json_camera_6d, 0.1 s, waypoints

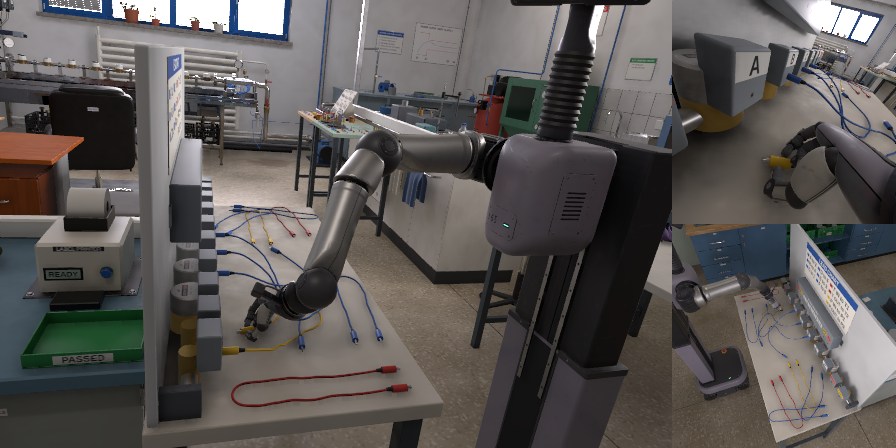R -172 209 894, -59 79 13, -26 -34 90, 8, tips 14 24 91, 15 54 92, 5 36 62, -8 34 55. Base. Camera 1352, 10 -94 -32
{"arm": {"position": [-0.172, 0.209, 0.894], "rotation": [-0.761, -0.504, -0.409, -0.259, -0.341, 0.903], "gripper": 0.008, "thumb": [0.014, 0.024, 0.091], "index": [0.015, 0.054, 0.092], "middle": [0.005, 0.036, 0.062], "ring": [-0.008, 0.034, 0.055]}, "base": [0.000, 0.000, 0.000]}

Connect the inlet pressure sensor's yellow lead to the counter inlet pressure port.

{"arm": {"position": [-0.169, 0.209, 0.895], "rotation": [-0.761, -0.504, -0.409, -0.259, -0.342, 0.903], "gripper": 0.004, "thumb": [0.014, 0.027, 0.091], "index": [0.016, 0.049, 0.092], "middle": [0.005, 0.036, 0.062], "ring": [-0.008, 0.034, 0.055]}, "base": [0.000, 0.000, 0.000]}
